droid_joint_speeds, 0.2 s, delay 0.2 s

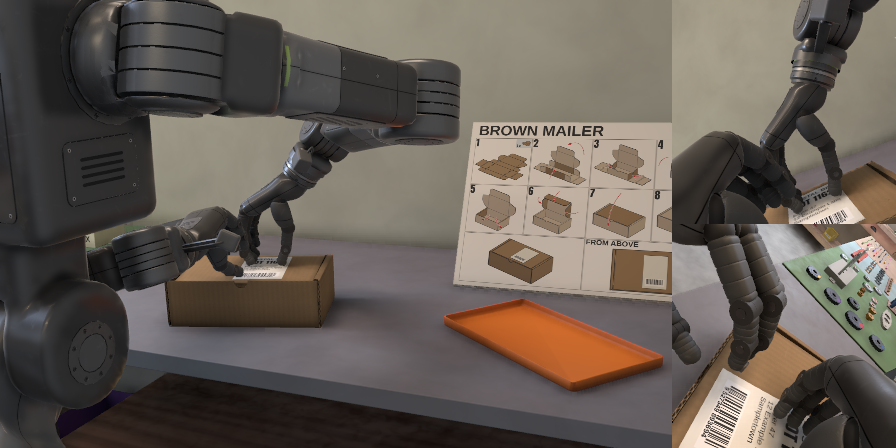R joints 78 24 -94 77 115 -58 -66, 454 -12 90, 0 2 -100, -30 96 2, 35, tips 15 22 125, 21 72 125, 4 72 125, -13 73 122, -27 75 109. L joints 11 8 -73 113 111 89 -95, 364 -22 114, 73 0 -68, -65 -29 -70, 28, tips 15 -25 124, 21 -68 126, 4 -68 125, -13 -69 122, -27 -71 110. Torso joints 335. Base. Camera -586 -718 427, 85 47 -22, 48 -88 -4

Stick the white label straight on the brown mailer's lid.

[-0.01, 0.34, -0.09, 0.66, -0.19, 0.21, 0.30, 0.63, 0.018, 0.000, -0.005, 0.000, 0.000, 0.000, 0.000, 0.000, 0.000, 0.000, 0.000, 0.000, 0.000, 0.000, 0.000, 0.05, 0.37, -0.04, 0.61, 0.29, 0.15, -0.65, 0.48, 0.000, 0.000, 0.000, 0.000, 0.000, 0.000, 0.000, 0.000, 0.000, 0.000, 0.000, 0.000, 0.000, 0.000, 0.000, 0.002, 0.000, 0.000, 0.00]
